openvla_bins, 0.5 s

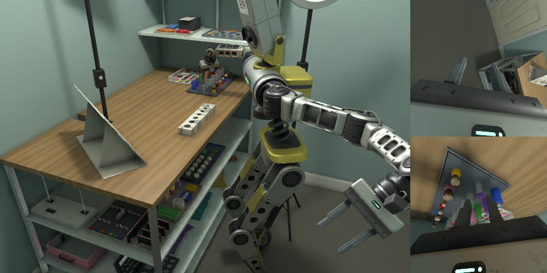R 6 -371 2065, -16 60 78, -92 19 -33, 31. L 266 206 689, -71 66 26, -50 -73 47, 50. Base. Camera 1606, 0 -87 -49

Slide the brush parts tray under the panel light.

118 163 170 128 128 128 72 128 128 128 128 128 128 117 128 128 128
